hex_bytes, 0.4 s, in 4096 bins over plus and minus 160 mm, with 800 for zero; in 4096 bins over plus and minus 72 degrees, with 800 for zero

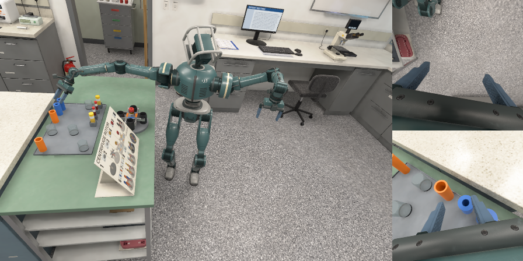R -799 903 1215, -41 72 -55, -80 0 60, 54. L 536 749 1051, 0 100 0, 100 0 -9, 110. Base. Camera 1034, 9 65 75, 99 -13 0

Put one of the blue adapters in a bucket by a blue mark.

82D88688A7D0800831814800800800800800800000800800800
